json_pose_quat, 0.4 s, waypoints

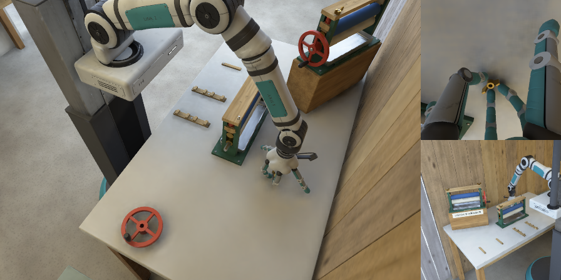R 640 16 15, -1 0 -100, -44 -90 0, 28, tips 0 -22 146, 110 -36 132, 13 18 146, -13 18 147, -113 -36 129. Base. Camera 665 -555 928, -27 53 -80, 89 46 0
{"arm": {"position": [0.640, 0.016, 0.015], "rotation": [0.002, 0.974, -0.226, -0.003], "gripper": 0.028, "thumb": [0.000, -0.022, 0.146], "index": [0.110, -0.036, 0.132], "middle": [0.013, 0.018, 0.146], "ring": [-0.013, 0.018, 0.147], "little": [-0.113, -0.036, 0.129]}, "base": [0.000, 0.000, 0.000]}

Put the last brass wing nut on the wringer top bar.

{"arm": {"rotation": [0.003, 0.975, -0.220, 0.000], "gripper": 0.015, "thumb": [0.000, -0.015, 0.146], "index": [0.113, -0.037, 0.129], "middle": [0.010, 0.013, 0.146], "ring": [-0.008, 0.012, 0.147]}}
